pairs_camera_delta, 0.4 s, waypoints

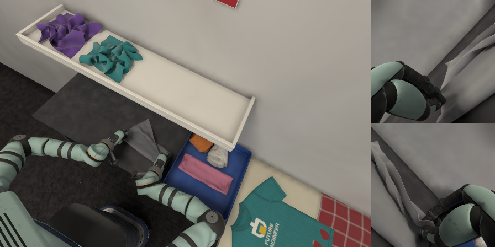R -108 171 966, 7 10 99, 46 -88 5, 0, tips 13 35 102, 18 46 105, 4 46 104. L -302 68 992, 7 10 99, -46 89 -5, 0, tips 12 -43 101, 18 -42 104, 4 -43 103. Base. Camera 1776, 12 -45 -89

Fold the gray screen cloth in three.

R: position x=-2 y=+3 z=+1 thumb thumb_x=+1 thumb_y=+7 thumb_z=-3 index index_x=-1 index_y=-8 index_z=-3 middle middle_x=+0 middle_y=-1 middle_z=-1 | L: position x=-1 y=+3 z=+1 thumb thumb_x=+3 thumb_y=-10 thumb_z=-5 index index_x=-1 index_y=+8 index_z=-4 middle middle_x=+0 middle_y=+4 middle_z=-2 | base forward=+0 left=+1 turn_left=+0.0
